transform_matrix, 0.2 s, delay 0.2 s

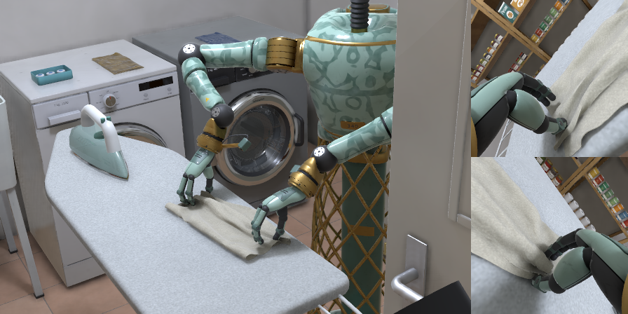R 338 -330 891, 1 0 -100, 87 -50 1, 37, tips 13 15 104, 17 62 105, 4 68 104. L 481 -121 900, 27 -16 -95, -73 61 -31, 32, tips 13 -17 105, 18 -62 105, 3 -62 105. Camera 1613 223 1642, -85 -30 -42, -31 95 -6
right matrix: 0.497 0.868 0.006 0.338 0.868 -0.497 -0.004 -0.330 -0.001 0.008 -1.000 0.891; gripper: 0.037; thumb: 0.013 0.015 0.104; index: 0.017 0.062 0.105; middle: 0.004 0.068 0.104
left matrix: -0.626 -0.733 0.267 0.481 -0.779 0.607 -0.159 -0.121 -0.046 -0.307 -0.951 0.900; gripper: 0.032; thumb: 0.013 -0.017 0.105; index: 0.018 -0.062 0.105; middle: 0.003 -0.062 0.105

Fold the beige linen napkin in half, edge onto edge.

right matrix: 0.498 0.867 0.002 0.338 0.867 -0.498 -0.002 -0.329 -0.001 0.002 -1.000 0.889; gripper: 0.036; thumb: 0.013 0.015 0.105; index: 0.017 0.062 0.106; middle: 0.004 0.066 0.106
left matrix: -0.610 -0.764 0.211 0.477 -0.791 0.599 -0.122 -0.117 -0.033 -0.242 -0.970 0.911; gripper: 0.066; thumb: 0.014 0.005 0.103; index: 0.018 -0.067 0.105; middle: 0.003 -0.068 0.105
